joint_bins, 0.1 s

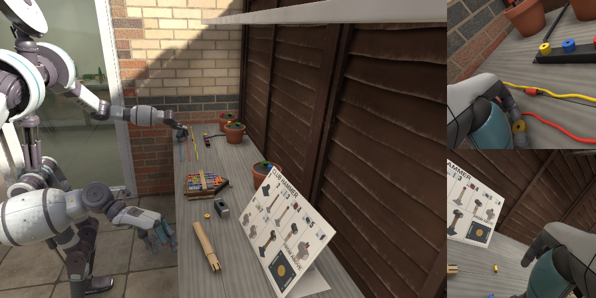R joints -18 46 16 121 -4 -54 58, 518 -600 950, 37 -28 -88, 76 -46 47, 36, tips 22 19 153, 22 96 155, 8 54 93. L joints 22 48 -16 76 17 -61 61, 644 664 762, 0 1 -100, -63 -78 -1, 8, tips 24 -36 133, 27 -76 135, 9 -53 87. Torso joints 562. Base. Camera 570 -1225 1571, 19 89 -42, 98 -20 2

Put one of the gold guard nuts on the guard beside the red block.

128 128 128 128 128 128 128 77 128 128 128 128 128 128 128 128 128 128 128 128 128 128 128 128 0 127 127 128 128 128 127 128 128 127 128 128 128 128
